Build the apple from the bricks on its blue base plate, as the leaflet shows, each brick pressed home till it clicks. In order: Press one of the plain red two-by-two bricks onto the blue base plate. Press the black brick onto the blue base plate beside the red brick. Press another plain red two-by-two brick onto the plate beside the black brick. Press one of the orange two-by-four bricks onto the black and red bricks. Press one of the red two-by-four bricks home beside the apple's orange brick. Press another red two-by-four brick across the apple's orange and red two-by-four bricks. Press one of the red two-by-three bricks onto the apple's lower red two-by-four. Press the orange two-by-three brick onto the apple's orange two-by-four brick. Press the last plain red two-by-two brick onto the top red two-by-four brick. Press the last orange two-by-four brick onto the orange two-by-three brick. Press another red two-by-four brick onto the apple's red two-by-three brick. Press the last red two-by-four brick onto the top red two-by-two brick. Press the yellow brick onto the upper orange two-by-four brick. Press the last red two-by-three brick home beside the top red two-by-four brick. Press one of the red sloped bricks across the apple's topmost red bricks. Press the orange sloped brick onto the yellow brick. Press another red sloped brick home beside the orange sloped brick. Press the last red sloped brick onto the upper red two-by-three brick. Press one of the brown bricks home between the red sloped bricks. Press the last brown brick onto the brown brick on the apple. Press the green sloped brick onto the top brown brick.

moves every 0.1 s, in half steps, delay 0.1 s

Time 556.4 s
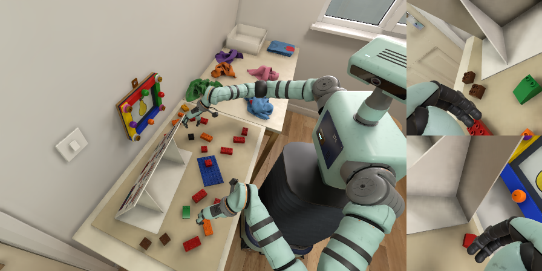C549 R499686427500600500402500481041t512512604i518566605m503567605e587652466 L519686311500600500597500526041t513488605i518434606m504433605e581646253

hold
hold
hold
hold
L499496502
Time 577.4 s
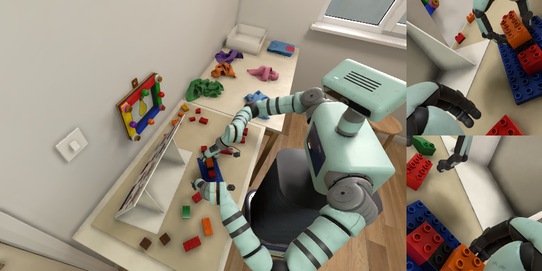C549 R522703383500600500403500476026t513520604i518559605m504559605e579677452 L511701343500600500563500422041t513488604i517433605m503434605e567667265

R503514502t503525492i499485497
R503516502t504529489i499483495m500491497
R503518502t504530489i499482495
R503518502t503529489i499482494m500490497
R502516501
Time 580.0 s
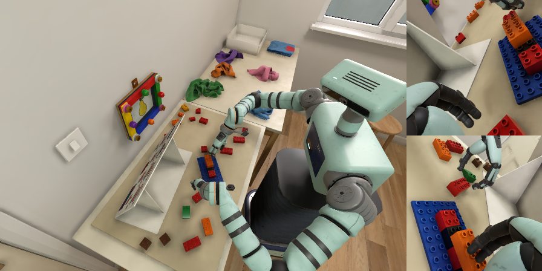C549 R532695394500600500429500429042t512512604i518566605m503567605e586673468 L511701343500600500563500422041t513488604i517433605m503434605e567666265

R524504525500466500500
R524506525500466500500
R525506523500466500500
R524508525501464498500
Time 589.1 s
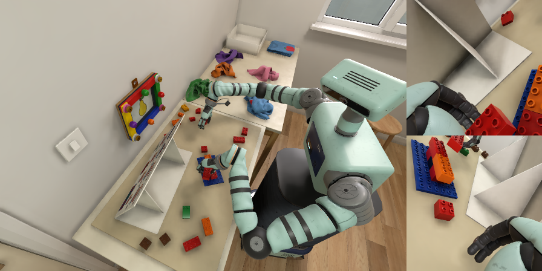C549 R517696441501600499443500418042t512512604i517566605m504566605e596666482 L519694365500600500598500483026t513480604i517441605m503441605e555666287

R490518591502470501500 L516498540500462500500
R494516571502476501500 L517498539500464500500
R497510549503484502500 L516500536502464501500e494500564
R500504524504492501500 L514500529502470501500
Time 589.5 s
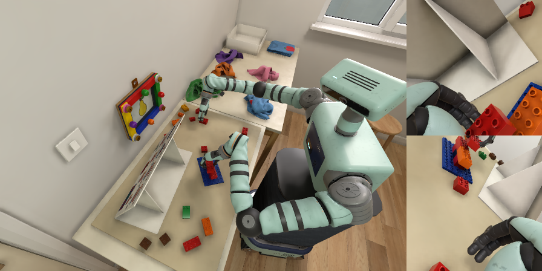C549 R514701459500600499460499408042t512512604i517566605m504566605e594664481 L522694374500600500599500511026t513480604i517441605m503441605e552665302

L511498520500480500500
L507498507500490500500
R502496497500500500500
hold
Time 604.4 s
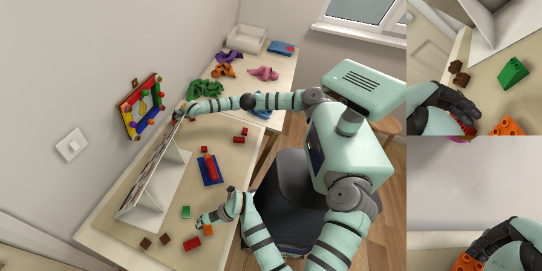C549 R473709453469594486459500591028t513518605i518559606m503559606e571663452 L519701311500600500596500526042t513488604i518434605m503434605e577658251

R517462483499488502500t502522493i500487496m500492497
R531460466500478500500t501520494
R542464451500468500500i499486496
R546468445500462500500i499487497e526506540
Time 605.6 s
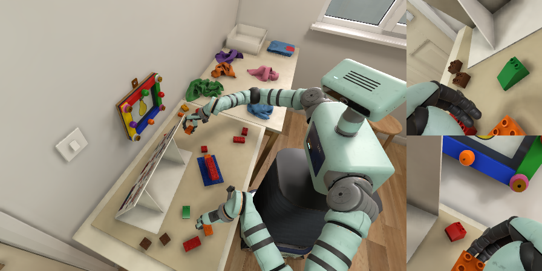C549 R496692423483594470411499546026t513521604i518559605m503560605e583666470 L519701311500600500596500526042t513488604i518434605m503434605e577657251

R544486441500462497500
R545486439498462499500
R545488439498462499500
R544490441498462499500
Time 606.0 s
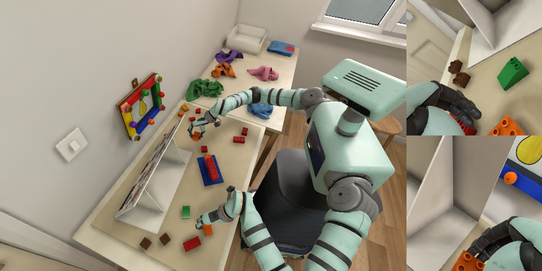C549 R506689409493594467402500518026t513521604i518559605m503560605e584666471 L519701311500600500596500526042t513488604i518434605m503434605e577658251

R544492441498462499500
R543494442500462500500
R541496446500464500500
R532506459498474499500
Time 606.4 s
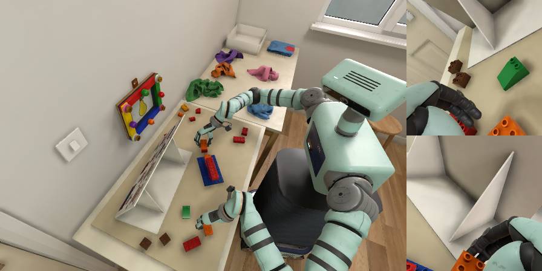C549 R515688396503594466401500490026t513521604i518559605m503560605e583667469 L519701311500600500596500526042t513488604i518434605m503434605e577658251

R520514475498484499500
R510510490500492500500
hold
hold
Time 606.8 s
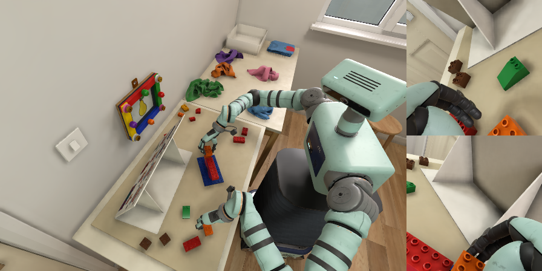C549 R520691390508594467403500476026t513521604i518559605m503560605e583668468 L519701311500600500596500526042t513488604i518434605m503434605e577658251

hold
R503506502500498500500
R503514502500494500500
R502518501
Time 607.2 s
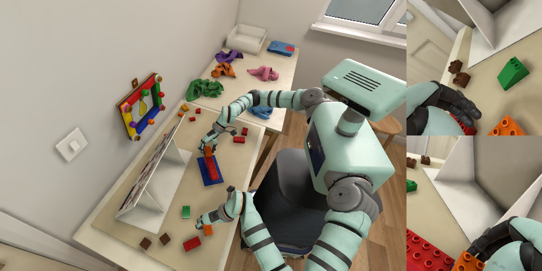C549 R520692390509594467403500474026t513521604i518559605m503560605e583669468 L519701311500600500596500526042t513488604i518434605m503434605e577657251

R503520500
R503518500
R503514500
R503510500
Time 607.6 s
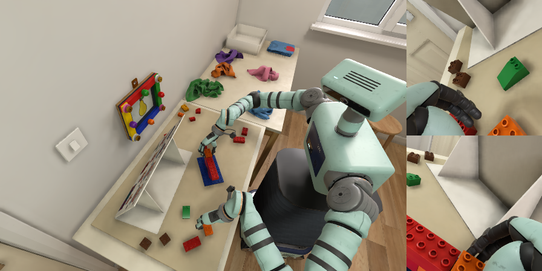C549 R520697390510594467404500473026t513521604i518559605m503560605e584671467 L519701311500600500596500526042t513488604i518434605m503434605e577658251

R503508500
R502512501t500520494m501493499
R502516501
hold
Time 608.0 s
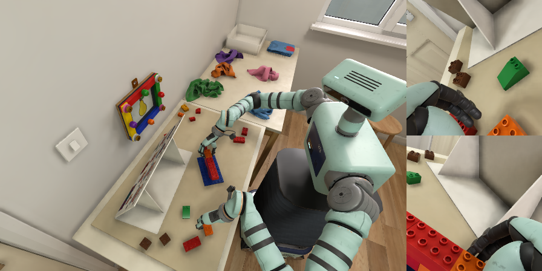C549 R520698390509594467404500473026t513521604i518559605m503559605e585672467 L519701311500600500596500526042t513488604i518434605m503434605e577658251

R503510500
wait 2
R503506500t500510498i500493499m500496499
R503504500t499500500i500499500m500499500
R503502500t500499500i500501500m500501500
R503500500t500499500i500502500m500502500
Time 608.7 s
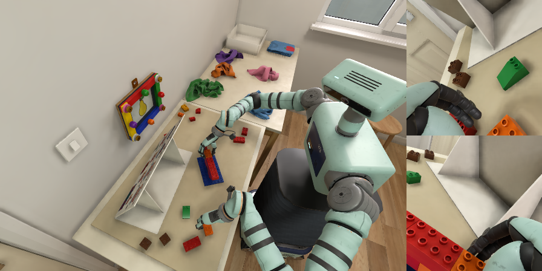C549 R520698390509594467404500473027t513520604i518560605m504560605e585673467 L519701311500600500596500526042t513488604i518434605m503434605e577658251

R504494501t500499500i500502500m500503500
R504488501t500498500i500503500m500503500
R502470501t500494500i500505500m500505500
R500456503502500501500i500505500
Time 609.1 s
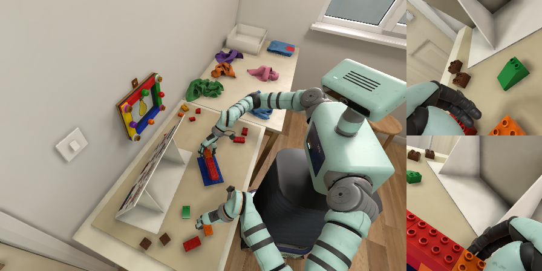C549 R520698389509594467404500473032t513518604i518562605m504562605e585672467 L519701311500600500596500526042t513488604i518434605m503434605e577658251

R499458512506504502500t500496500i500503500
R497470525512506504500
R494484540521510505500
R491500547527512507500
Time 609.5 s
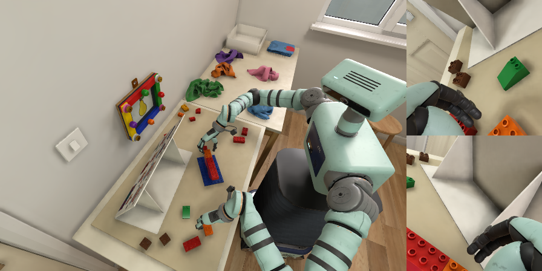C549 R520690392507596472403500475041t513513604i518566605m504566605e583667469 L519701311500600500596500526042t513488604i518434605m503434605e577657251

R491522550530512506500
R491542547528512505500
R492544539522510503500
R496536527516508502500
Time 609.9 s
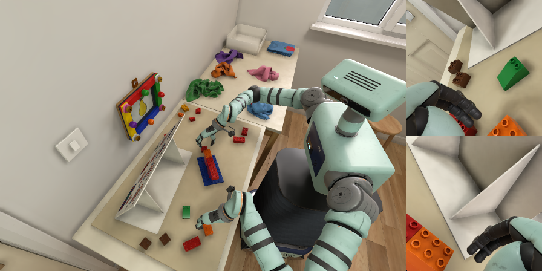C549 R517695404501600492401500484041t513513604i518566605m504566605e583665471 L519701311500600500596500526042t513488604i518434605m503434605e577657251

R500520514509504501500
R502504504
hold
hold
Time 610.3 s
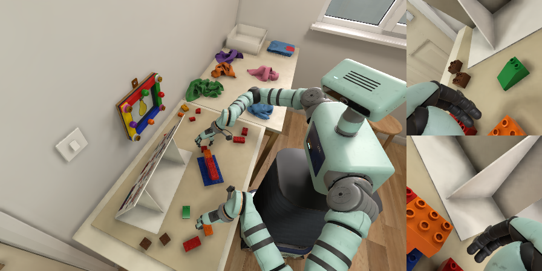C549 R516701407500600500401500488041t513513604i518566605m504566605e584666470 L519701311500600500596500526042t513488604i518434605m503434605e577657251

hold
hold
hold
R501496498
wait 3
R503510500
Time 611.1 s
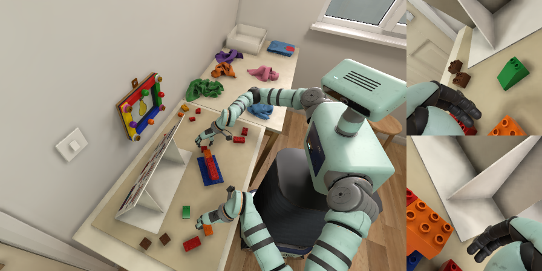C549 R516701407500600500401500488041t513513604i518566605m504566605e583666470 L519701311500600500596500526042t513488604i518434605m503434605e577657251

R503522500
R502526501
R502528501
R502522501
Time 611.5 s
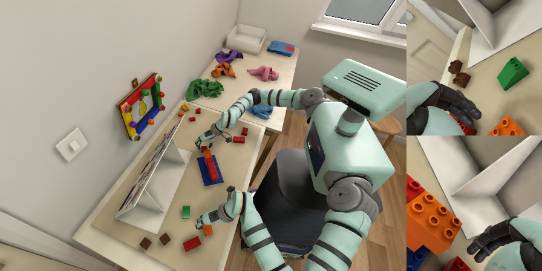C549 R516704407500600500401500488041t513513604i518566605m504566605e584668470 L519701311500600500596500526042t513488604i518434605m503434605e577658251

R502512501t500504500i500497500m500497500
R503506502t500509500i500492500m500492500
R504502501t500512500i500488500m500488500
R503498500t500503500i500498500m500499500
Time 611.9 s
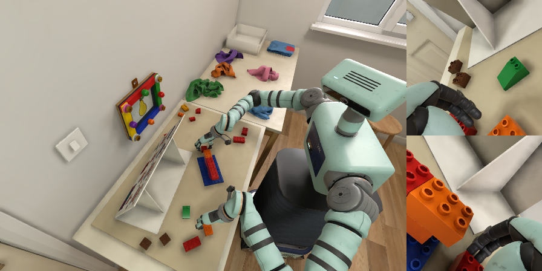C549 R516709407500600500401500488036t513516604i518564605m504564605e585670469 L519701311500600500596500526042t513488604i518434605m503434605e577657251

R502490501t500509498i500496499m500499499
R502470501t501517495i499492497m500497498
R501446498t502521493i499487496m500493497
R505424489t502519494
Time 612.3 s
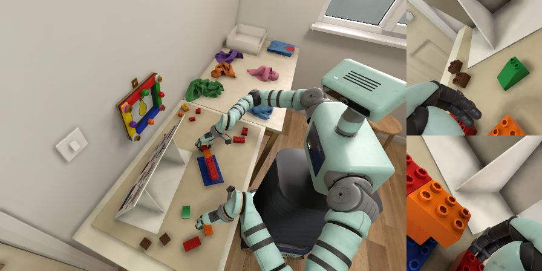C549 R516707407500600500401500488028t513521604i518560605m504561605e585669469 L519701311500600500596500526042t513488604i518434605m503434605e577658251

R508408479500498500500t502519494i500485496m500491497
R509416470500496500500m500492498
R510440461500494500500
R513478450500494500500t502520494i499486497
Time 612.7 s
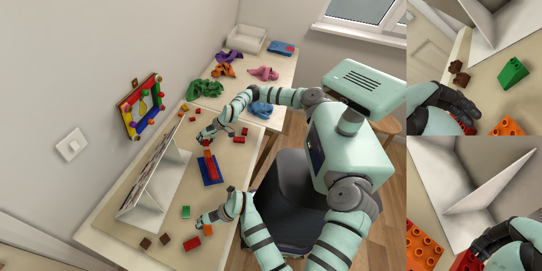C549 R517689403500600500401500486026t513521604i518560605m503560605e579661468 L519701311500600500596500526042t513488604i518434605m503434605e577657251

R517510441500492500500
R520514426500490500500
R522506417500490500500
R519502428500492500500
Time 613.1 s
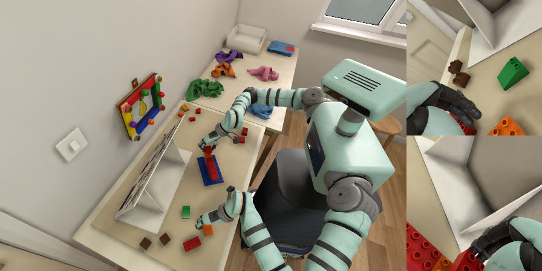C549 R520689389500600500402500480026t513521604i518559605m503560605e574661460 L519701311500600500596500526042t513488604i518434605m503434605e577658251

R517502448500494500500
R510500475
R505498493497498500500
hold
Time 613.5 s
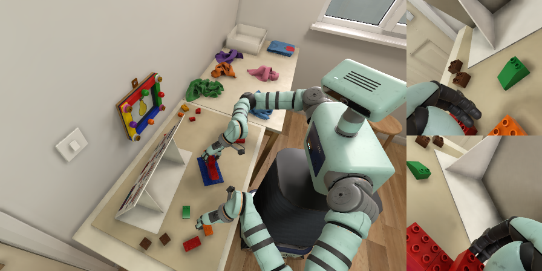C549 R523690377500600501403500476026t513521604i518559605m503560605e571662452 L519701311500600500596500526042t513488604i518434605m503434605e577658251

hold
hold
hold
R503502502497500500500
R504508505494498501500
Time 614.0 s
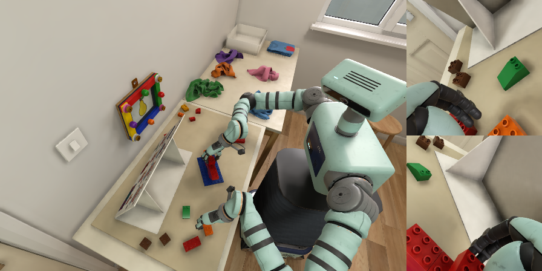C549 R523690377500600500403500475026t513521604i518559605m503560605e571662452 L519701311500600500596500526042t513488604i518434605m503434605e577658251

R504510505494498501500
R503510502
R503508500
R503508500
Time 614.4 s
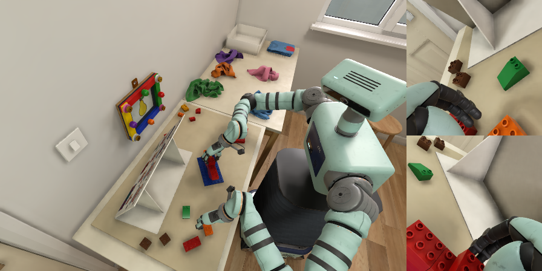C549 R523692377500600496403499475026t513521604i518559605m503560605e573665453 L519701311500600500596500526042t513488604i518434605m503434605e577658251

R502512501
R502516501
hold
hold
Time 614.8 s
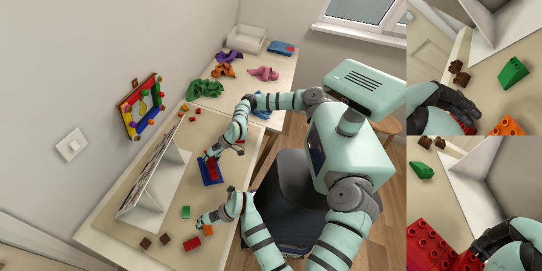C549 R523694377499600496403498474026t513521604i518559605m503560605e573666453 L519701311500600500596500526042t513488604i518434605m503434605e577658251

R502506501t501515496i500490497m500495499 L502510501
R502504501t500505499i500496499m500498500 L502520501
R502502501t500499500i500501500m500501500 L500526500
R503500502t500499500i500502500 L502526501
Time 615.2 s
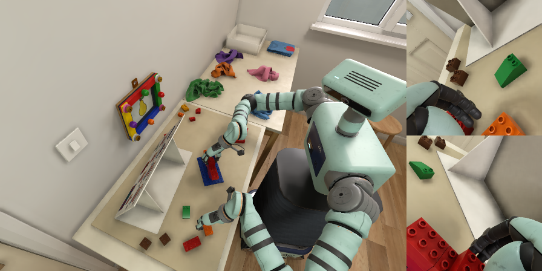C549 R523694377499600496403499474027t513520604i518559605m503560605e573665453 L519703311500600500596500526042t513488604i518434605m503434605e578659251

R504498501t500499500i500502500m500502500 L503520502
R504490501t500498500i500502500m500503500 L502510501t500497500i500503500m500502500
R503470502t500494500i500505500m500506500 L502504501t500491500i500508500m500508500
R505452503500498500500 L503502502t500488500i500512500m500511500
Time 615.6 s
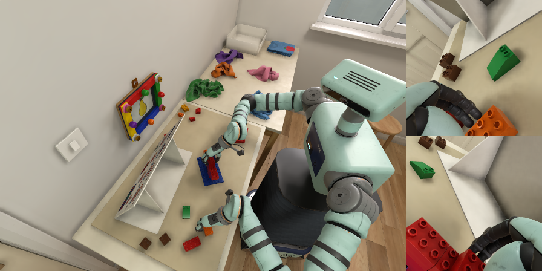C549 R524693377500600496403499474031t512518604i518562605m503562605e573665453 L519709311500600500596500526041t513488604i518434605m503434605e579662251

R512456511500492500500m500502500 L503498502t500494500i500506500m500506500
R520470524500484500500 L502492504t500495499m500500499
R531486536500476500500 L502476514t501486497i499507498m500501499
R541498546501468498500 L502460528t502479493i499512496m500504498
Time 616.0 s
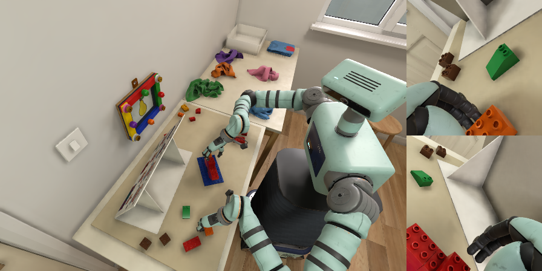C549 R526685380500600497405499468041t512513604i518566605m503566605e573661457 L519709311500600500596500526029t513482605i518441606m503440605e579662252

R543502550501464498500 L502454556t502480494
R543504550500464500500 L503454578498502499500t502479494i500515496m500508498
R543508550502464501500 L503456590t502481494
R545508551503464500500 L503458593
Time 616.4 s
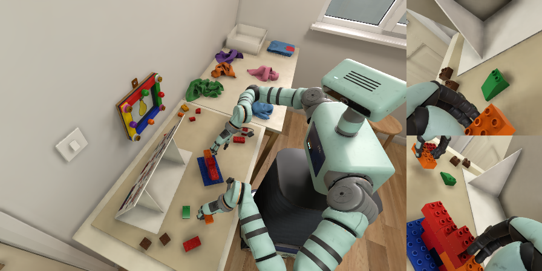C549 R533686389501600497415499448041t512513604i518566605m503566605e582662470 L519701320500600500597500526026t513479604i517440605m503440605e570662259

R543510550501466498500m500501500 L503460593t502480494
R543512550500466500500 L505460594
R544514548500464500500 L503460593
R544514548501464498500 L504460591
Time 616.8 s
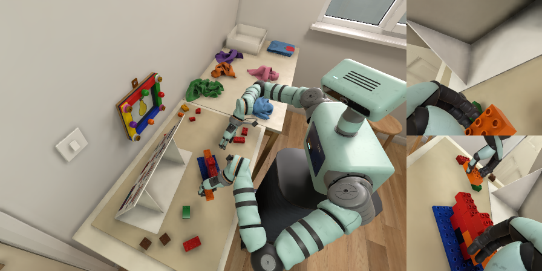C549 R544689401500600498434499425041t512513604i518566605m503566605e594662482 L519692343500600499597500526026t513480604i518441605m503441605e557660277

R544516548501464498500e553502532 L505462594502502501500
R543518550502464501500 L505468594e466456586
R544522548502464501500 L504480596e474460589
R543522547503464500500 L504490596e488484594
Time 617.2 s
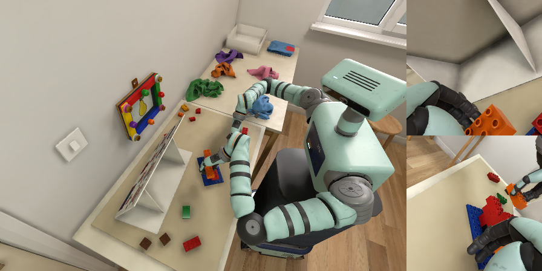C549 R553693412500600499457499410041t512512604i518566605m503567605e606662490 L520685364500600499597500525026t513480604i518441605m503441605e548651296

R543524547503464500500 L504496596e498500594
R540524543500466500500 L504498588e504506588
R532518535500474500500 L505508562
R524512525502482501500 L502514536
